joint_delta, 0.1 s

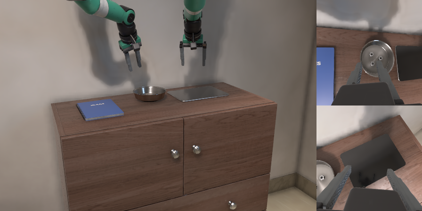R joints 4 8 66 -4 -44 8, 410 -240 983, 49 -8 -87, -17 -98 0, 80. L joints -35 6 68 -16 -48 71, 351 14 984, 49 -9 -87, 39 -87 31, 32. Torso joints 592. Base. Camera -960 -80 1233, 95 0 -31, -1 -100 -2

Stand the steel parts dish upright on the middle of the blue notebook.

R500502493500506500500 L500502493498505502500 T498
